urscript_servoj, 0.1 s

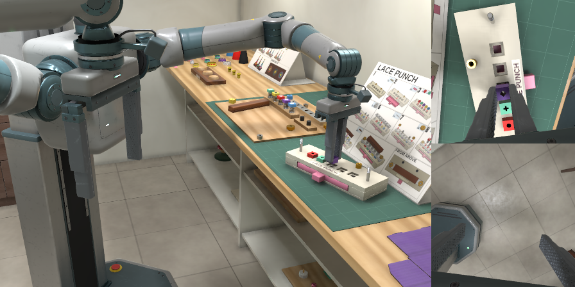R joints -1 116 21 119 -58 93 -145, 400 -451 1072, 0 0 -100, 0 -100 0, 128. L joints 100 31 -103 85 -80 83 19, 681 185 870, 0 0 -100, -55 -84 0, 21. Torso joints 586. Base. Camera 774 -987 1382, -32 86 -39, 94 35 0
servoj([-0.0229, 2.0238, 0.3633, 2.0768, -1.0143, 1.6176, -2.5325]) # right
rq_move(0) # right
servoj([1.7537, 0.5387, -1.7965, 1.4820, -1.4019, 1.4571, 0.3345]) # left
rq_move(213) # left
set_torso([0.586])
set_base([0.000, 0.000, 0.0000])

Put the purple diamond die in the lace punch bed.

servoj([1.7469, 0.5424, -1.7999, 1.4908, -1.4138, 1.4437, 0.3492]) # left
rq_move(255) # left
set_base([0.000, 0.000, 0.0001])
